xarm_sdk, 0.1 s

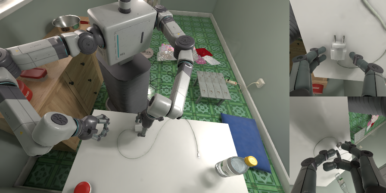R 466 -390 131, 1 59 -81, -44 73 52, 0, tips 0 -14 140, 12 16 146, -12 -21 107. L 519 -252 30, -20 -28 -94, 81 -58 0, 59, tips 0 39 146, 12 -37 147, -12 -37 147. Camera 747 -425 697, -45 39 -80, 63 78 3
right.set_servo_cartesian([465.5, -389.6, 131.3, 147.2, 15.7, -158.6])
right.set_gripper_position(0)
right.move_thumb(0.0, -13.7, 140.0)
right.move_index(11.5, 16.3, 146.4)
right.move_middle(-11.5, -20.8, 106.5)
left.set_servo_cartesian([518.5, -251.7, 29.9, -179.8, 20.3, 54.4])
left.set_gripper_position(398)
left.move_thumb(0.0, 38.7, 145.6)
left.move_index(11.5, -37.5, 146.8)
left.move_middle(-11.5, -37.5, 146.8)

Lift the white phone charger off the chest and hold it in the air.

right.set_servo_cartesian([465.5, -389.5, 131.4, 147.2, 15.7, -158.6])
right.set_gripper_position(2)
right.move_thumb(0.0, -13.7, 140.5)
right.move_index(11.5, 16.5, 146.2)
right.move_middle(-11.5, -20.8, 106.0)
left.set_servo_cartesian([517.6, -252.8, 23.2, -179.9, 20.3, 54.4])
left.set_gripper_position(340)
left.move_thumb(0.0, 33.7, 145.6)
left.move_index(11.5, -32.5, 146.8)
left.move_middle(-11.5, -32.5, 146.8)
